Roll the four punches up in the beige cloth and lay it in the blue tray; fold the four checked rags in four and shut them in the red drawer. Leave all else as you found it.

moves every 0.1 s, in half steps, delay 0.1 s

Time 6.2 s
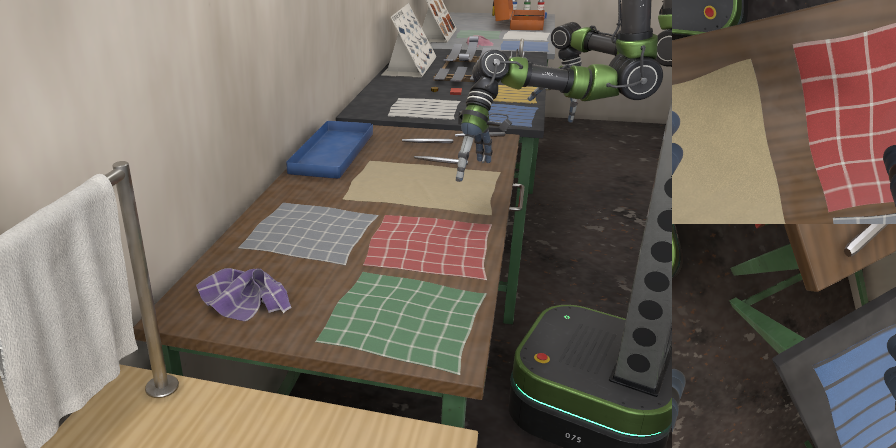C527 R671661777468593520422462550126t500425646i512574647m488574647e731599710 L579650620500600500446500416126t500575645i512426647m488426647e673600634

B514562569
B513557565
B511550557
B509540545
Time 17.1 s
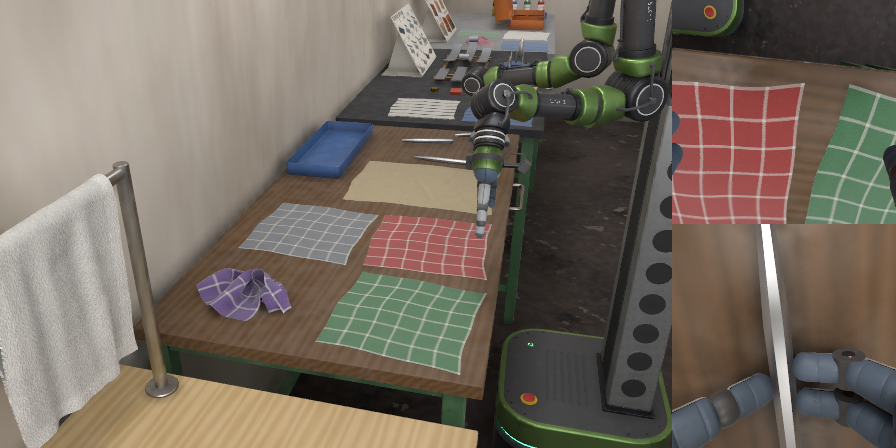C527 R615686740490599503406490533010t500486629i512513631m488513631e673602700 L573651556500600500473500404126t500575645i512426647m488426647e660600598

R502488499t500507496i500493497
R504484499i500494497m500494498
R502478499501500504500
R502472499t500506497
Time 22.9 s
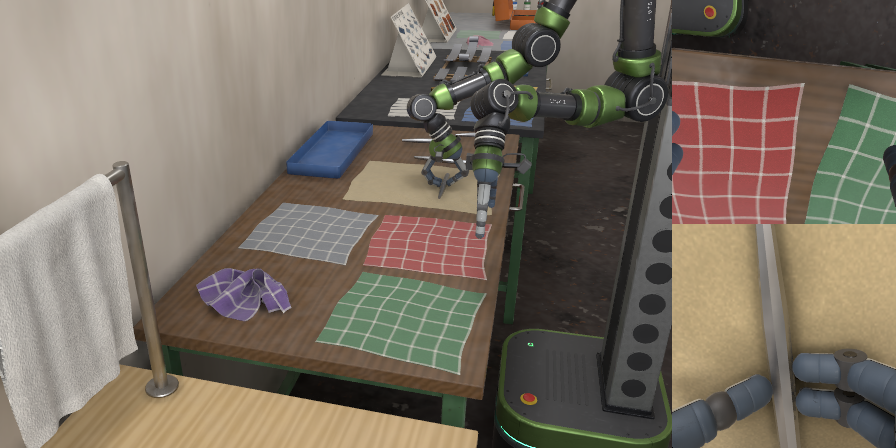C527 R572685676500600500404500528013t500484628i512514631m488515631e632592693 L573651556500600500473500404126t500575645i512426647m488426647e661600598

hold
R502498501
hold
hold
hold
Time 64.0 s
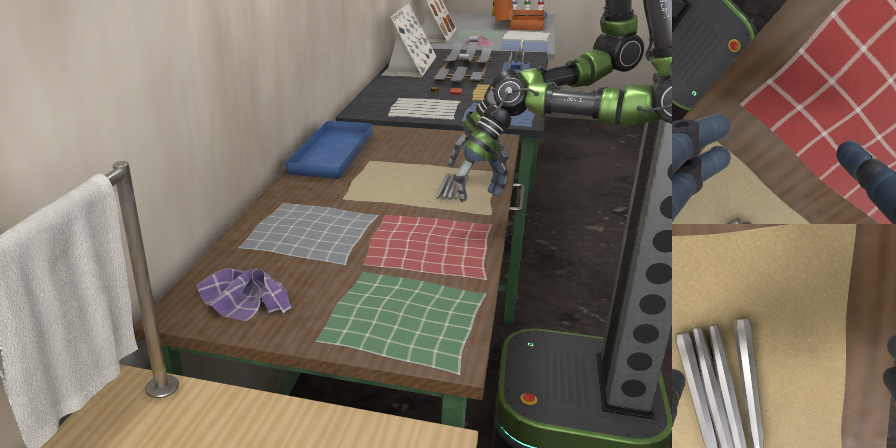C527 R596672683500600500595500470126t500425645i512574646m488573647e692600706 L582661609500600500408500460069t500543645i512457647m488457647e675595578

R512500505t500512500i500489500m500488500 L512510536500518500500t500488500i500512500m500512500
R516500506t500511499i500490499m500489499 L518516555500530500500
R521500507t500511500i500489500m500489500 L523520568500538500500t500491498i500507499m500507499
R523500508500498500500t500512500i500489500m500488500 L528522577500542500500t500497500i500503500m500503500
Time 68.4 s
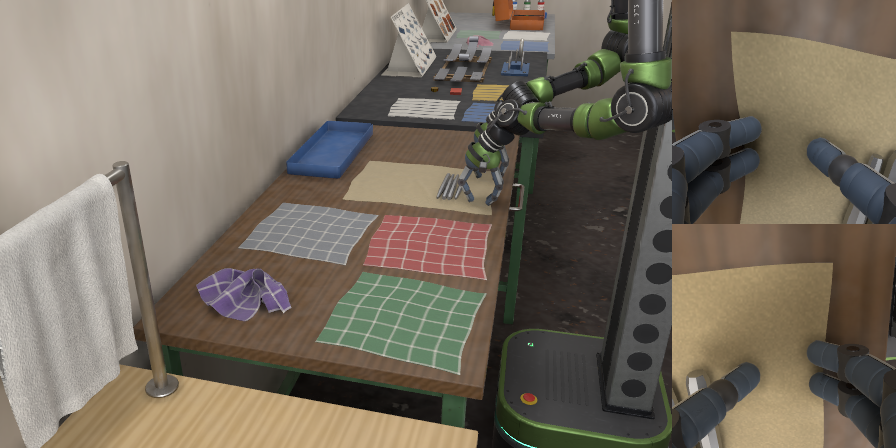C527 R605682687500600500596500472031t500476645i512523647m488524647e699598708 L592682647500600500404500528029t500524646i512477647m488477647e656599575

hold
hold
R502504499i500500499 L500504500
R502506499m500499499 L500506500
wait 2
Lt500501500
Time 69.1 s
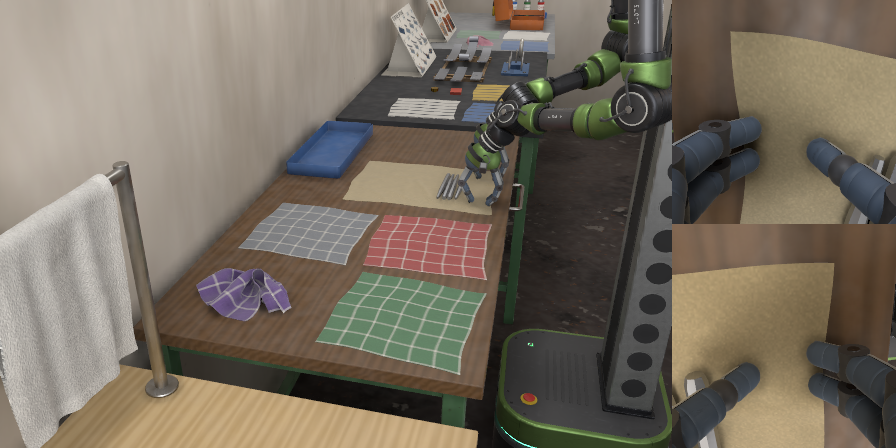C527 R605682687500600500596500472030t500476645i512523646m488523646e699598708 L592682647500600500404500528029t500524646i512477647m488477647e656599576

Rt500503500i500498500m500498500
Rt500507498i500495499m500495499
Rt500509498i500493499m500493499
Rt500507498m500495499 Lt500499500i500502500m500502500
R498502501m500496499 L498506499t500495500i500505500m500505500
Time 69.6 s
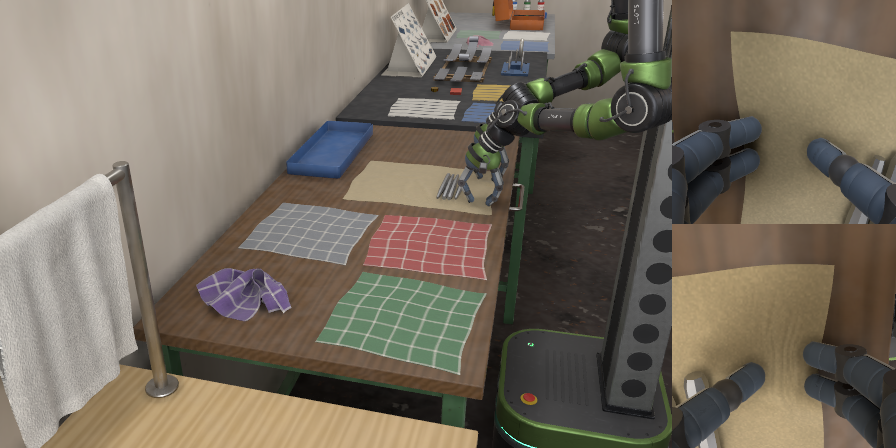C527 R605682687500600500596500472022t500481644i512520645m488519645e699598708 L592682647500600500404500529029t500524645i512477647m488477647e656599576

R496502501t500502500i500497500m500497500 L496506499
R494502502t500502500 L494506500t500495500i500505500m500505500
R492502502 L494506500t500495500i500505500m500505500
R492502502i500498500m500498500 L494506500t500495500i500505500m500505500
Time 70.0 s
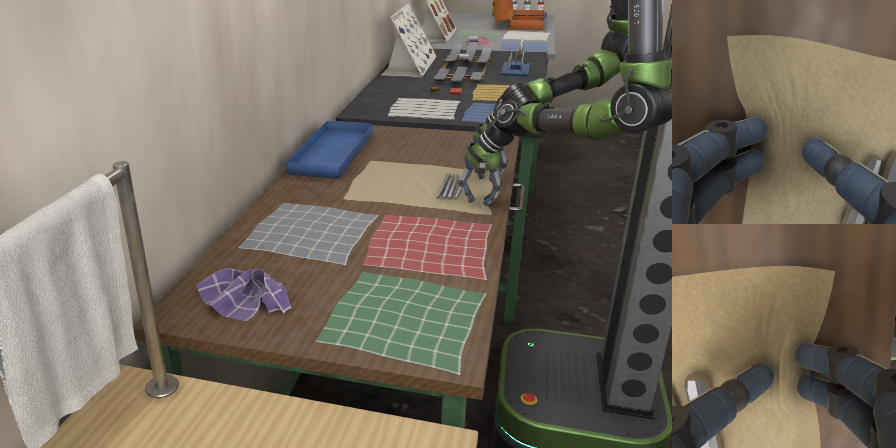C527 R604683687500600500596500472013t500485643i512515645m488515645e698598707 L591682647500600500404500529021t500520645i512481647m488481647e656599576

R492502502t500501500 L494506500t500495500i500505500m500505500
R492502502 L494506502t500495500i500505500m500505500
R492502502t500501500 L494504502t500495500i500505500m500505500
Lt500495500i500504500m500504500
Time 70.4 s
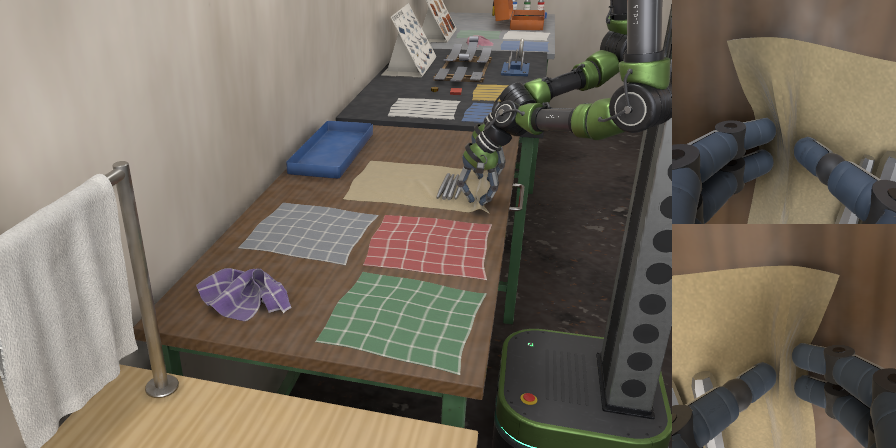C527 R603683688500600500596500472010t500486643i512514645m488513645e697598707 L590682647500600500404500528010t500515645i512487646m488487646e656600577

Lt500495500i500504500m500504500
Rm500499500 Lt500495500i500504500m500504500
Lt500495500i500504500m500504500
Ri500499501 Lt500495500i500504500m500504500
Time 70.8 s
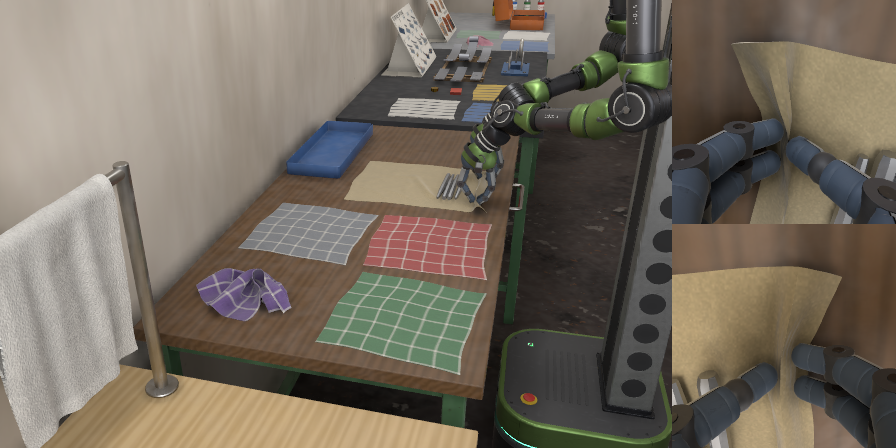C527 R602683688500600500596500472009t500487643i512513645m488513645e697599707 L589682648500600500404500528001t500509645i512491646m488492646e655600577

Lt500495500i500505500m500505500
Lt500500499i500505500m500505500
Rt500501500 Li500506500m500506500
Lt500496499i500502499m500502499
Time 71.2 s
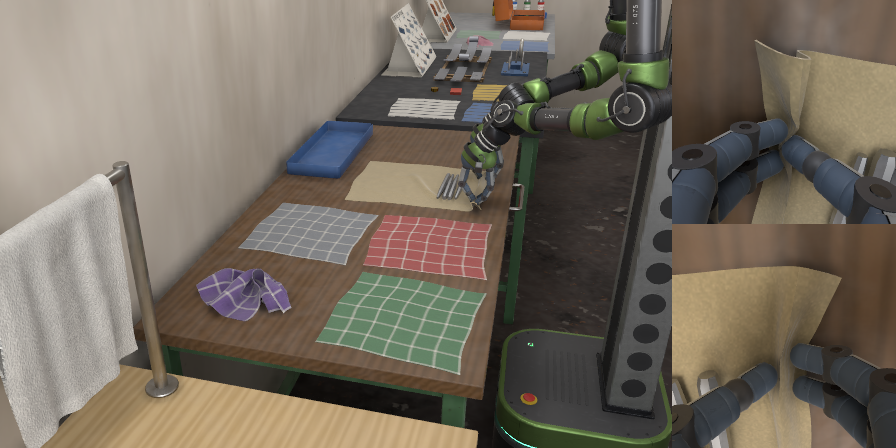C527 R602683688500600500596500472008t500487643i512512645m488512644e697599707 L589682648500600500404500528000t500508646i512495647m488494647e655600577

L501506498t500492498i500503498m500504498
Ri500499500m500499500 Lt500489496i500504497m500504497
Rt500507497i500494498m500494498 Lt500484492i500510494m500511494
Rt500516493i500488495m500487496 Lt500476487i500517491m500517491
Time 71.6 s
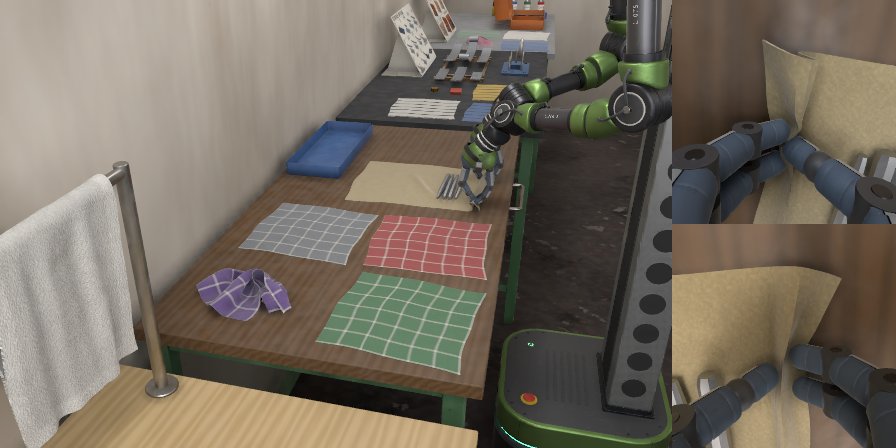C527 R602683688500600500596500472007t500488643i512512645m488512644e697599707 L589682648500600500404500528000t500508646i512495647m488495647e655600577

Rt500519491i500485494m500485494 Lt500473484i500520489m500520489
Ri500488495m500487495
Rt500514493i500487495
Rm500488495 Lm500520489
hold
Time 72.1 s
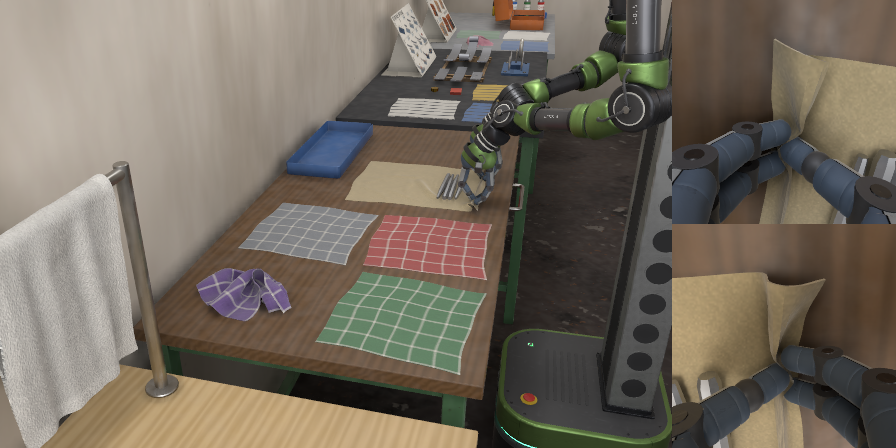C527 R602683688500600500596500472000t500494641i512506644m488505643e697599707 L589682648500600500404500528000t500506645i512496646m488495646e655600577

Rt500515492i500487494 L503506497500500500500
Rm500488494
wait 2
R500496500 L501502498
R499492502 L501498498
R497484503 L499490498
R495478504 L498482499
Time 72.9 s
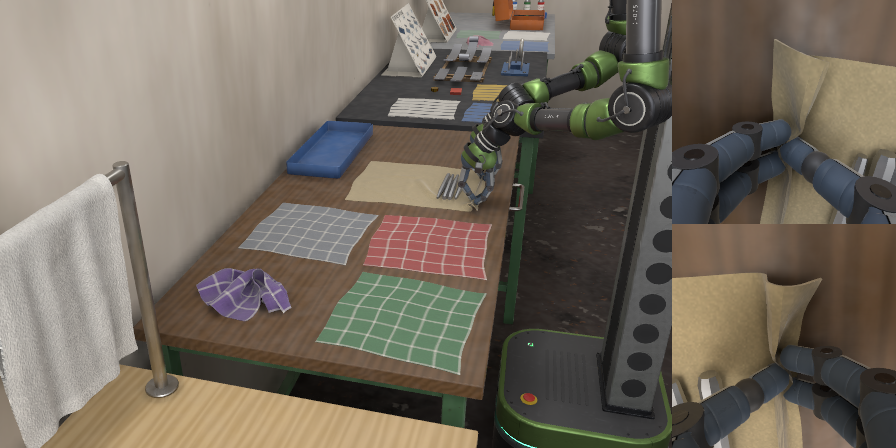C527 R602682688500600500596500472000t500495641i512506644m488505643e697599707 L589682648500600500404500528000t500506645i512496646m488495646e656600577

R492474502 L494474500499500498500
R490472503499500496500 L492472500499500496500
R487472504498500492500 L488472501498500492500
R483472505496500487500 L487472504496500487500
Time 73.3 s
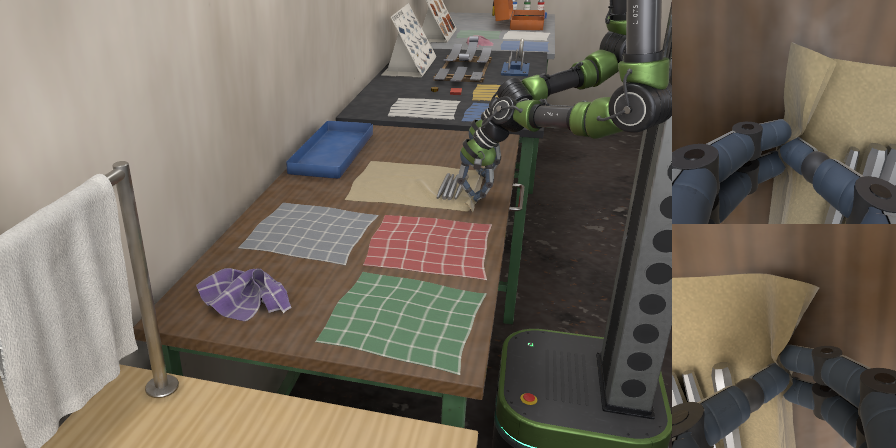C527 R601679688501600500596499472000t500495641i512506644m488505643e697599706 L588679648501600500404501528000t500506645i512496646m488495646e656600577

R481474505495500483500 L483474505495500483500
R479474506494500479500 L481474505494500479500
R479478506494500479500 L481478505494500479500
R483480505495500483500 L485480504495500483500
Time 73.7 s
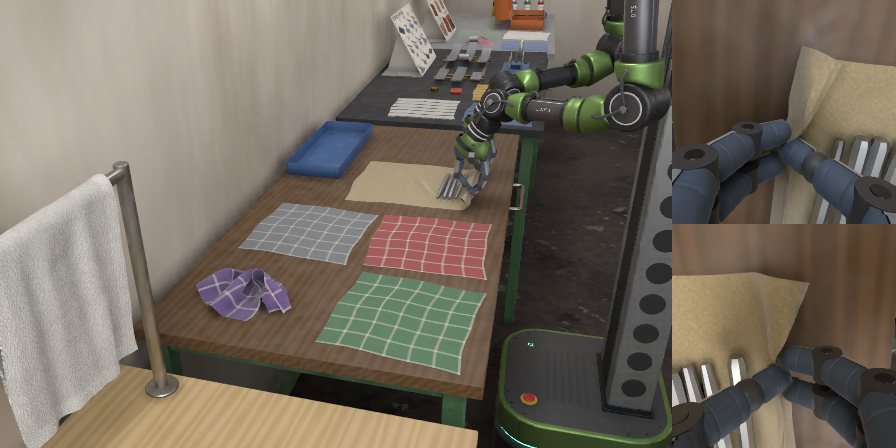C527 R598675689508600498595491472000t500495641i512506644m488505643e693600704 L586675648508600498404509528000t500506645i512496646m488495646e654600581

R489486505496500487500 L488486503497500488500
hold
hold
L502498499499500498500
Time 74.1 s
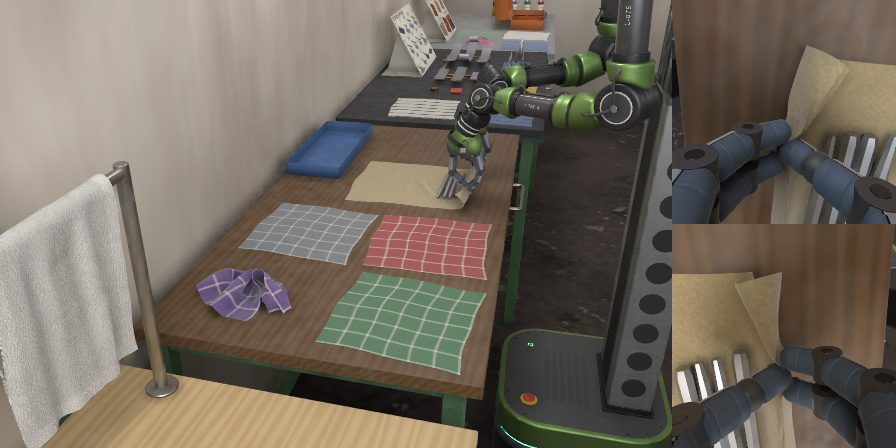C527 R596673690517599495594483472000t500495641i512506644m488505643e687601702 L584673649516599496405517528000t500506645i512496646m488495646e651601585

R502498499
hold
hold
hold
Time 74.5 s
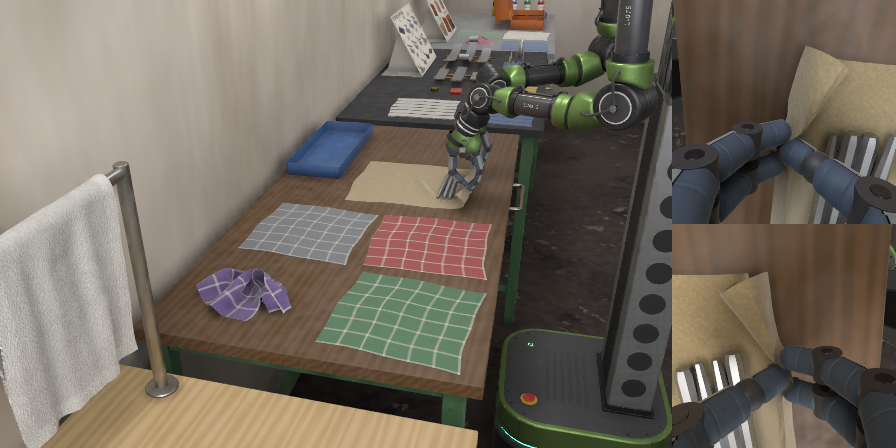C527 R596673690517598495594482472000t500495641i512506644m488505643e687601702 L584673649517598495406518528000t500506645i512496646m488495646e651601586

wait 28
R500498500
R494496502499500498500 L496496499499500498500
R488494503498500494500 L488494501498500494500
R477490507497500488500 L477490507497500488500
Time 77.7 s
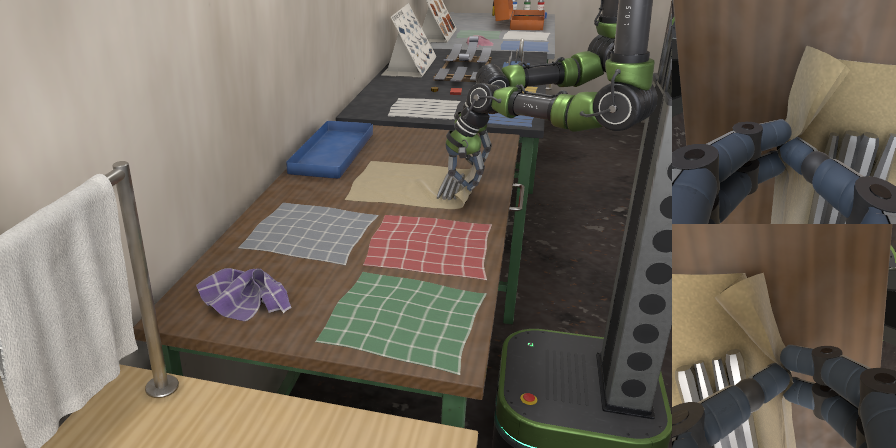C527 R596672690517598495594482472000t500495641i512506644m488505643e687601702 L584673649517598495406518528000t500506645i512496646m488495646e651601586

R467488509495500483500 L467488509493500483500
R462490513494500479500 L462488511492500479500
R458490514493500477500t500515492 L458490512492500477500
R458494514494500479500 L458494512494500479500
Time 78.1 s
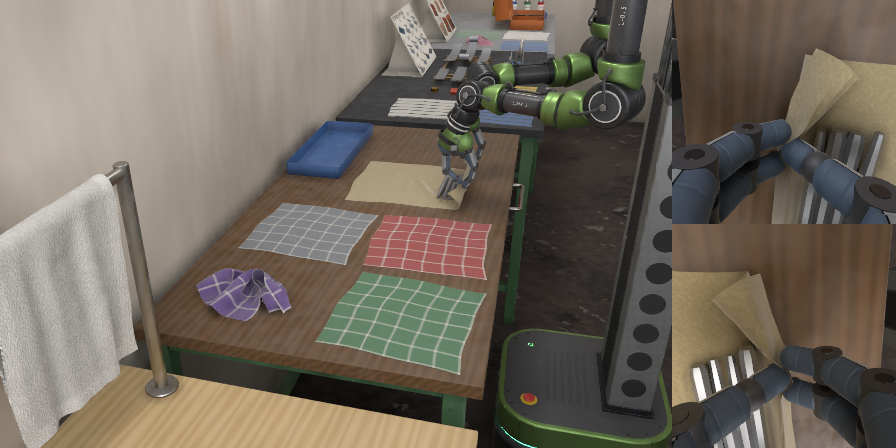C527 R592671691524597493593474472000t500495641i512507644m488505643e679602700 L580671650524597493407525527000t500506645i512496646m488495646e645602591

R458496514494500479500 L458496512494500479500
R458500514495498481500m500487494 L458500512495500481500
R456502513495500481500 L456502513495500481500
R456506513495500483500 L455506511495500481500
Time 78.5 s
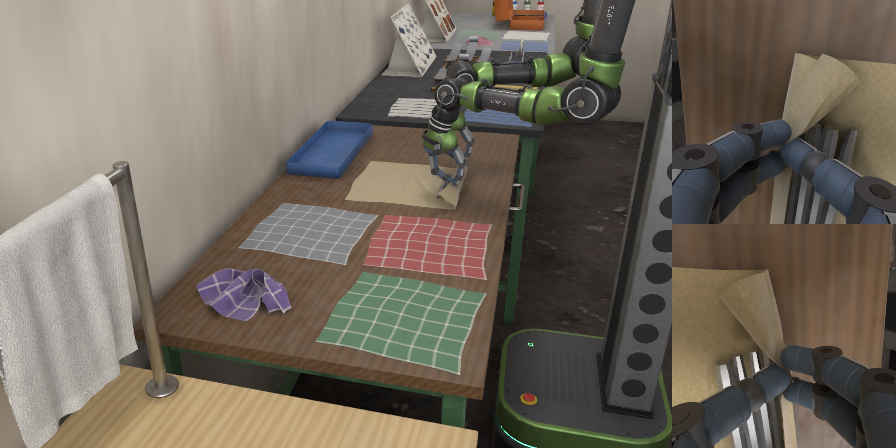C527 R585671693536593490589463473000t500495641i512507644m488506643e667602699 L573671652535593490411537526000t500506645i512496646m488495646e636601599

R456508514495500483500t500516492i500486494 L455508511495500483500
R458510514495500483500 L457510510495500483500
R462512513495500483500 L462512511496500485500
R464514512496500485500t500516491i500485493m500486494 L463514510494500485500
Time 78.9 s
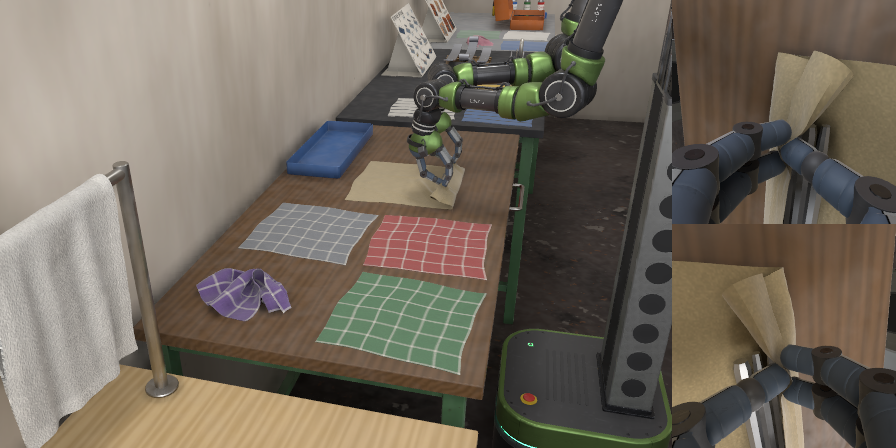C527 R579672695544589487585454475000t500495641i512507644m488506644e654600699 L566672654544589487415546525000t500506645i512496646m488495646e626599606

R465518510496500487500 L465518510494500487500
R467522509497500488500 L467524509497500488500
R469528509497500490500t500517491m500486493 L469528509497500490500
R476526509498500492500 L474528505498500492500
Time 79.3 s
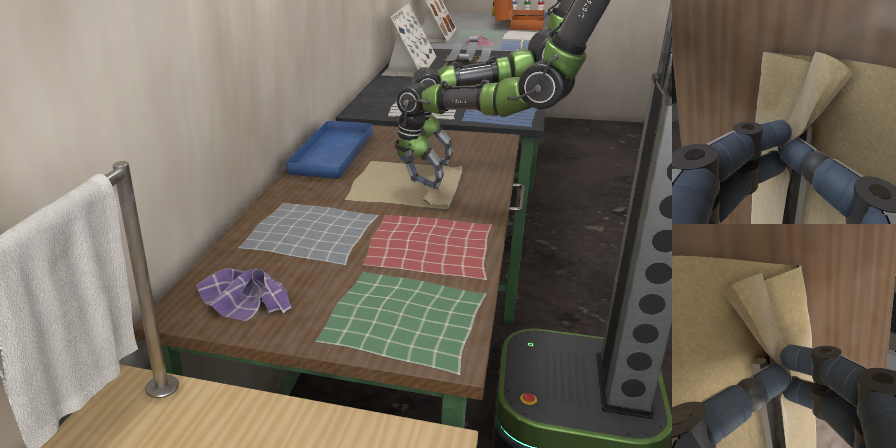C527 R573675696552584485581446476000t500495642i512507644m488505644e643597700 L561675656551584485419554524000t500506645i512496646m488495646e616595613

R481522507498500494500 L480522504498500494500
R491514505t500517490 L488514501499500496500
R496508501499500498500i500484493m500485493
R500502500
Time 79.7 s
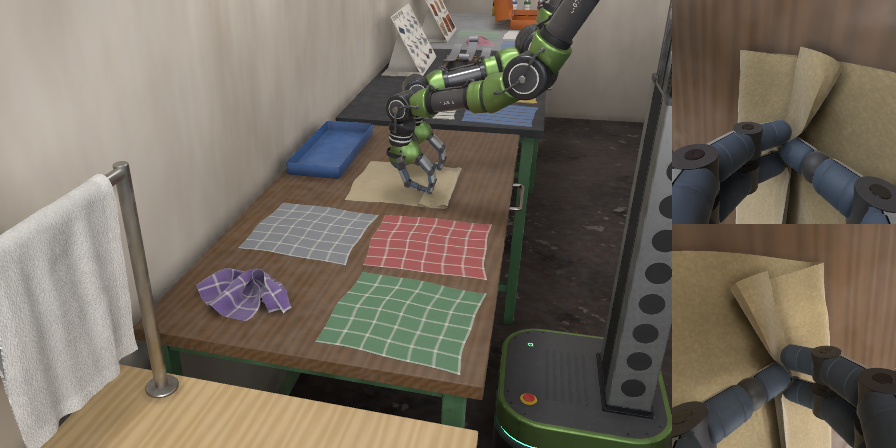C527 R570679698555582484578443477000t500495642i512507645m488505644e634593700 L557679657555582484422557523000t500506645i512496646m488495646e608591617

L502500499
hold
Ri500484492
hold
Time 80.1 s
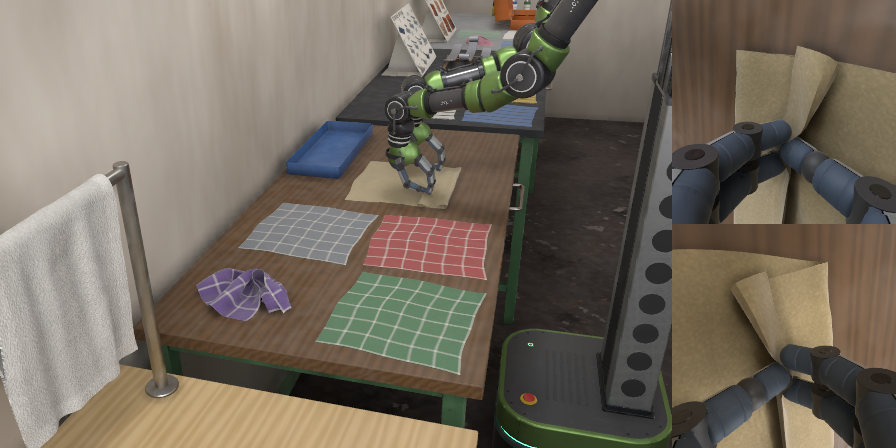C527 R569679698555582484578442477000t500495642i512506645m488505644e633593700 L557679657555582484422557523000t500506645i512496646m488495646e607591617

hold
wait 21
R498500501501500502500 L498498501
R494500502 L494500502501500502500
R487502504501500504500 L488502503501500504500
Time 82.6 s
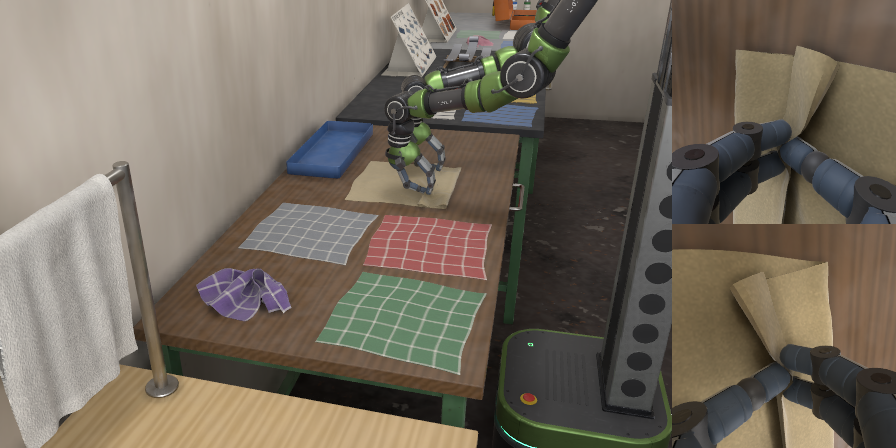C527 R569679698555582484578442477000t500495642i512506645m488505644e634593700 L557679657555582484422557523000t500506645i512496646m488495646e607591617

R483502507502500506500 L483502505502500506500
R479502508502500506500 L479502506502500506500
R479502508502500506500 L479502506502500508500
R481502505502500506500 L480502504
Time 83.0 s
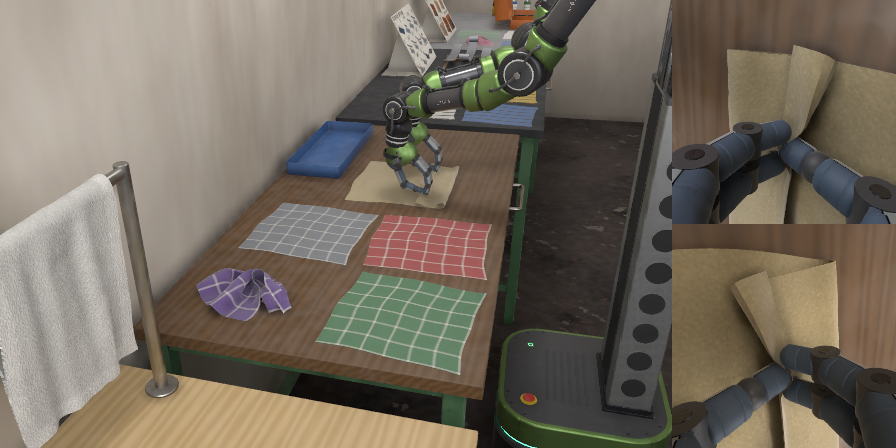C527 R567680698553583484580444476000t500495642i512506645m488505644e632592701 L555679658554583484420556524000t500506645i512496646m488495646e606590618

R485502504 L486502502
R492502502501500504500 L490502501501500504500
R496500501
hold
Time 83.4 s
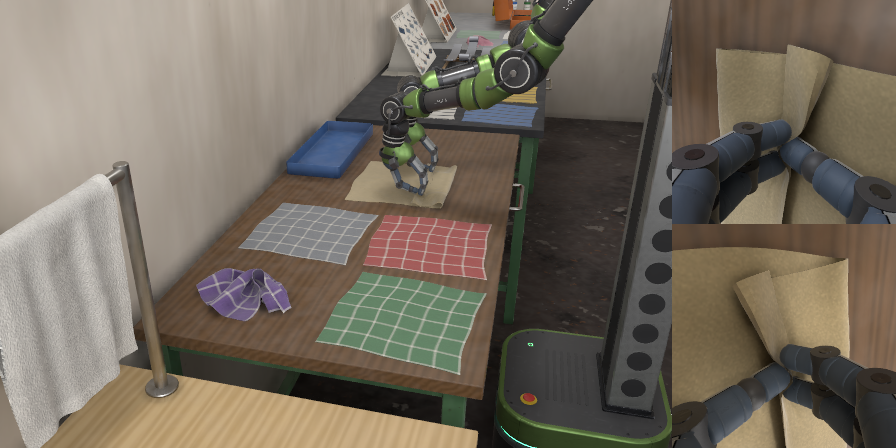C527 R564680699552584485581446476000t500495642i512506645m488505644e630591701 L552680658552584485419554524000t500506645i512496646m488495646e604589619

hold
hold
hold
Rt500512493i500489494m500490495 Lt500481488i500514492m500515492
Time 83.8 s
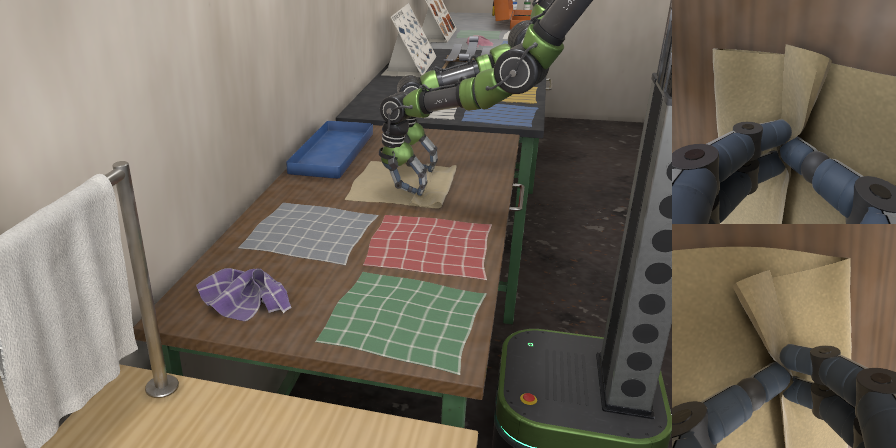C527 R564680699551585485581447476000t500495642i512506645m488505644e630591701 L551680659551585485419553524000t500506645i512496646m488495646e604589619

Rt500499500i500501499m500502500 Lt500497496i500500498m500501497
Rt500487503i500511501m500512502 Lt500511500i500487501m500489500
Rt500485504i500513502m500514502 Lt500514501i500485501m500486501
Rt500484503i500513502m500514502 Lt500516501i500484501m500485501
Rt500493501i500506501m500506501 Lt500508501i500492501m500492501
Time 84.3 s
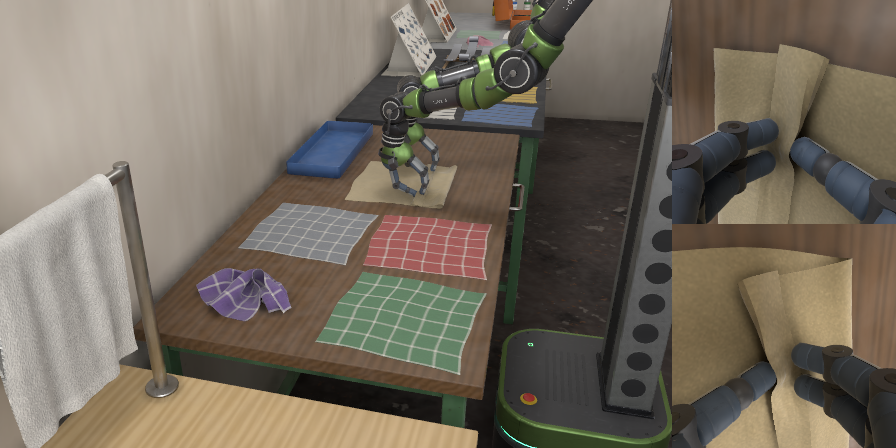C527 R564680699551585485581447476015t500484645i512516646m488516646e630591701 L551680658551585485419553524013t500516645i512485646m488485646e604589619

Li500497500m500497500
hold
Rt500498501 Li500501500m500501500
Lt500502501
hold
Lt500503501
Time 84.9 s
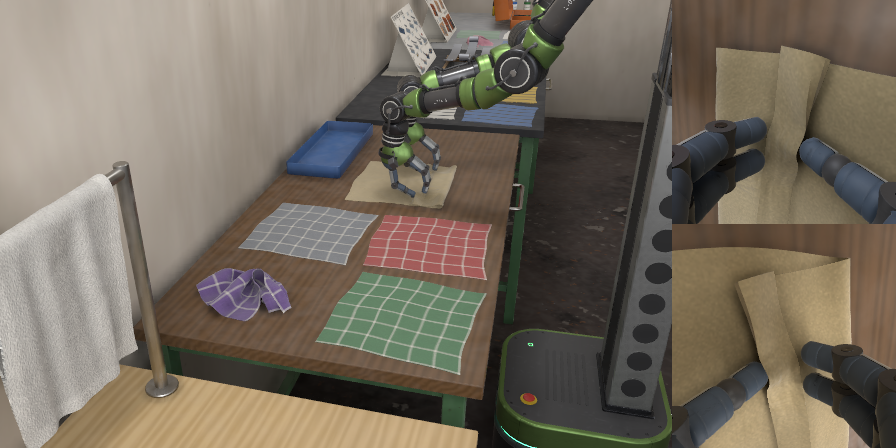C527 R564680699551585485581447476022t500481645i512520646m488519647e630591701 L551680658551585485419553524021t500519645i512481647m488481647e604589619

Rt500497501
hold
Lt500504501
Rt500497501
Rt500494501i500502500m500502500 Lt500506501i500498500m500498500
R498494501501500504500t500484501i500511500m500511500 L498494501501500504500t500516501i500489500m500489500
R494486502502500508500t500472500i500519500m500519500 L494484502502500508500t500528500i500481500m500481500
R490474503504500515500t500461498i500525500m500525500 L490474503504500515500t500539498i500475500m500475500
R490466503506500521500t500457496i500523500m500523500 L492466502506500521500t500543496i500477500m500477500
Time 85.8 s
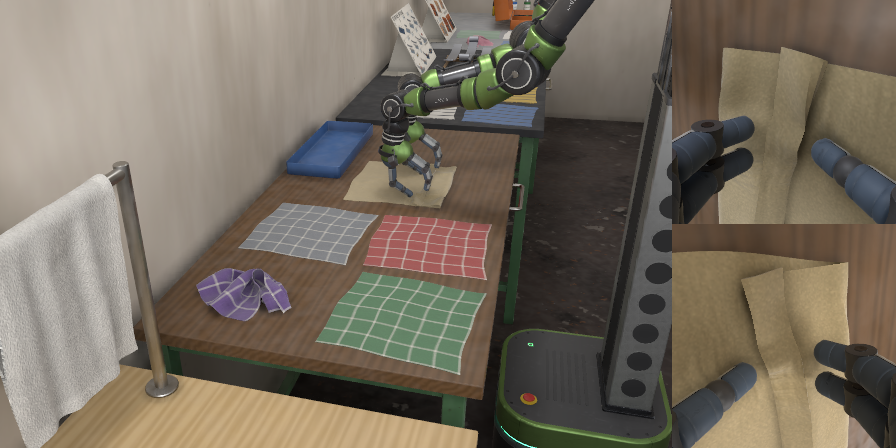C527 R563679699549586486582449476045t500470645i512531647m488531647e631591701 L550679659549586486417551525044t500531645i512469647m488469647e605590619

R496462499508500529500t500462494 L497462503508500529500t500538494
R502460493509500533500t500472494m500508499 L507460504509500533500t500527494
R515460481510500537500t500494499 L523460508510500537500t500505499
R527460470512500536500t500514504 L541462511510500537500t500486504
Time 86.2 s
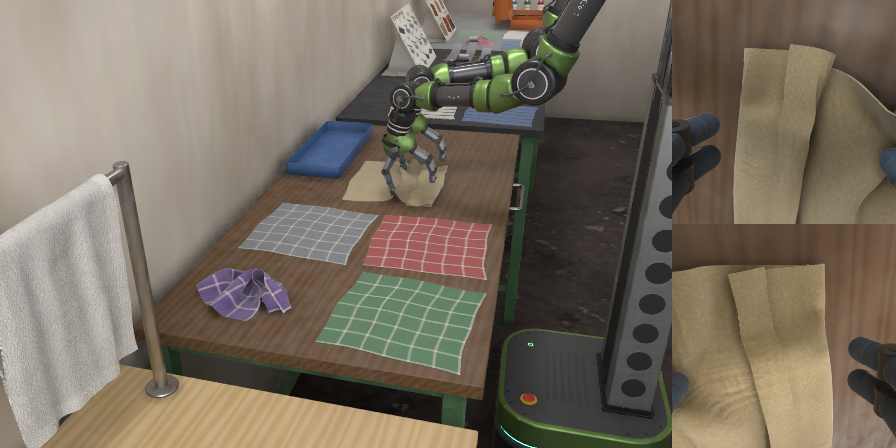C527 R561673699534594490590465474105t500428640i512550647m488550647e644597699 L550673660533594490410535527105t500572640i512450647m488450647e617596612

R533468464511500532500t500520505 L549468511509500533500t500481506
R534474465508500527500 L547476512508500527500t500484504
R524484474505500517500t500509502 L534484509505500517500
hold
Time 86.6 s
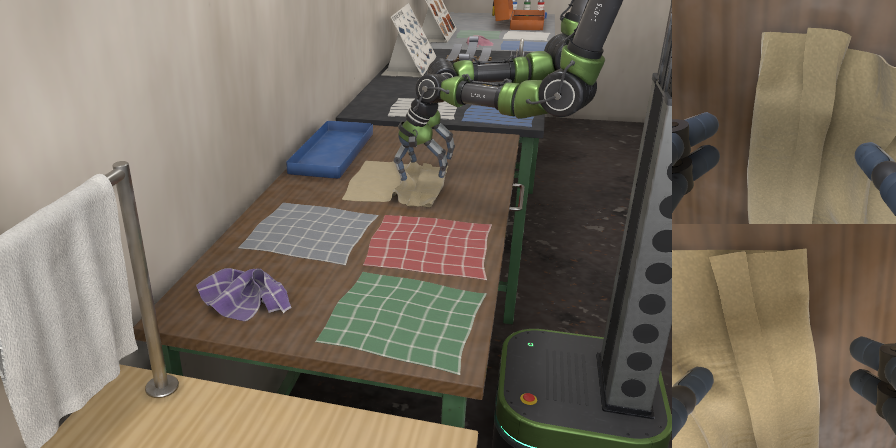C527 R566669694520598495594480472087t500446645i512550647m488550646e655600698 L556669661519598494406520528087t500554645i512450647m488450647e627599607

R504498493501500504500 L507496502503500503500t500498500
hold
hold
R504498499
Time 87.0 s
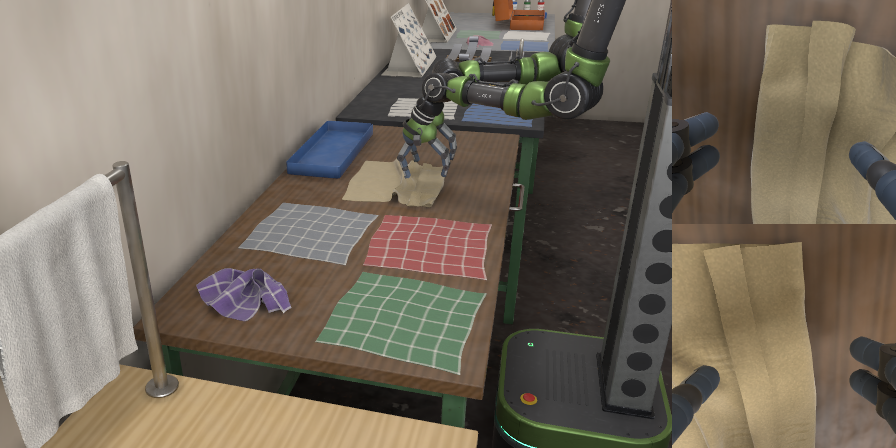C527 R566669693517598495594482472085t500449646i512550647m488550646e659601698 L557668662517598495406518528084t500552646i512450647m488450647e630600605

hold
hold
hold
L502498499
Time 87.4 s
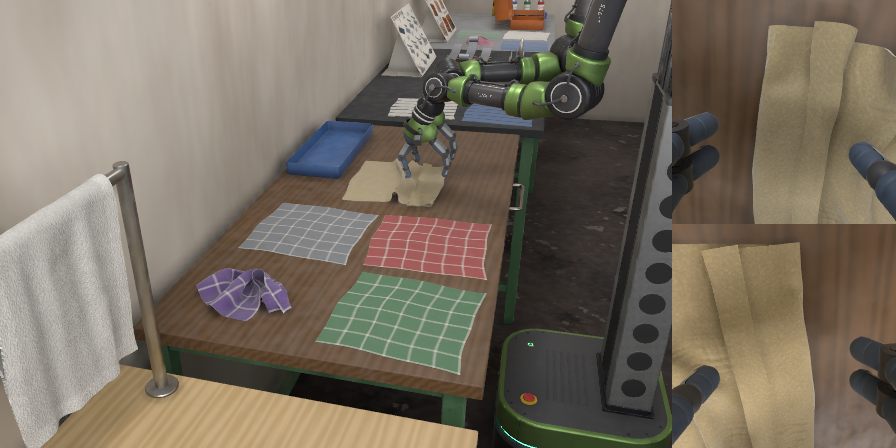C527 R567668693517598495594482472085t500449646i512550647m488550646e659601698 L557668662517598495406518528084t500552646i512450647m488450647e630600604

hold
L504498499
hold
hold
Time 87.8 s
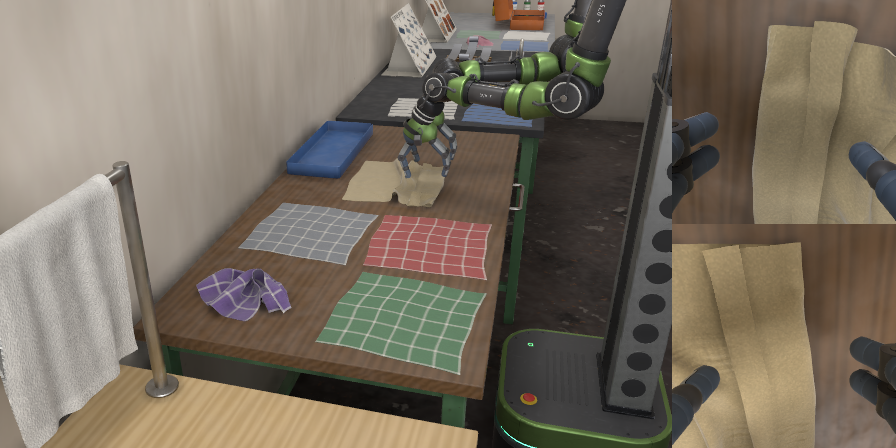C527 R566668693517598495594482472085t500449646i512550647m488550646e659601698 L557668662517598495406518528084t500552646i512450647m488450647e630600604

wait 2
R502498499
hold
Re500510500 L502498499e498510501
Re502520499 Le500520500
R502498499e502530499 L502496499e500530500
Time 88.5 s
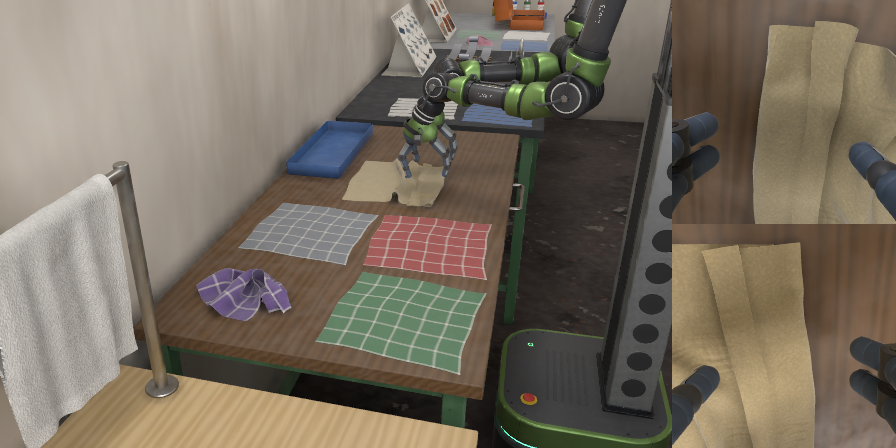C527 R566668693517598495594482472085t500449646i512550647m488550646e659601698 L557668662517598495406518528084t500552646i512450647m488450647e630600604

Re502536499 Le500536500
Re500542500 Le500542500
Re500548500 Le498546501
Re498552501 Le499552502
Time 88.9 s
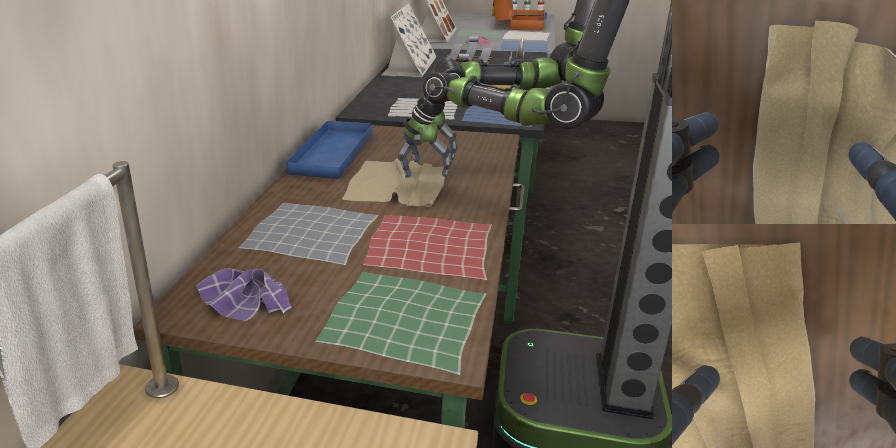C527 R566668693517598495594482472085t500449646i512550647m488550646e660606698 L557668662517598495406517528084t500552646i512450647m488450647e631605604

Re498556501 Le497556503
Re496558499 Le497558503
Re494558500 Le495558505
Re494558500 Le493558506
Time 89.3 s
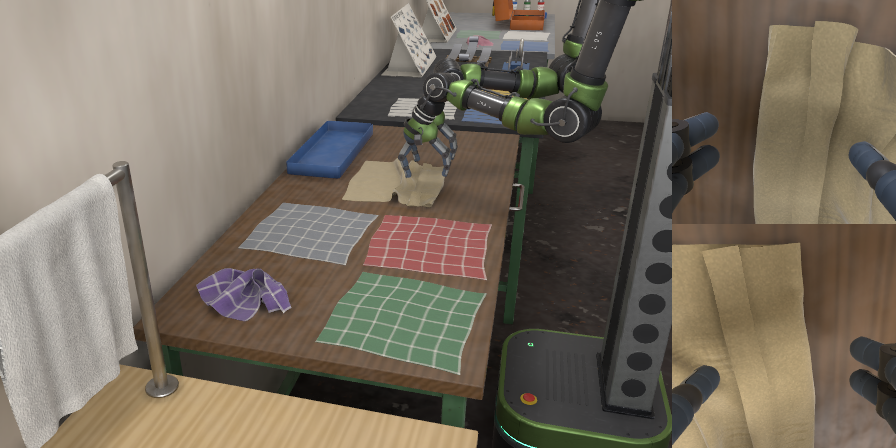C527 R566668693517598495594482472085t500449646i512550647m488550646e660614698 L557668662517598495406517528084t500552646i512450647m488450647e631613604

Re492558500 Le491558507
Re489558499 L502500499e491558507
Re489554499 Le490554509
Re489550499 Le490550509
